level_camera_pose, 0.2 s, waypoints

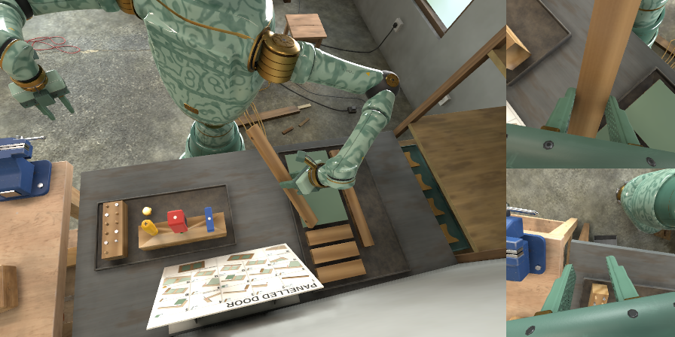R -488 685 477, 0 100 -1, 83 0 55, 42. L 201 783 334, -46 86 23, 65 15 74, 39. Base. Camera 961, 10 90 43, 99 -11 0
R378671369500600499583500555042 L550696333454586523565515574039 B500500500

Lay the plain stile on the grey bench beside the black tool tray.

L534692335447580527557510582029
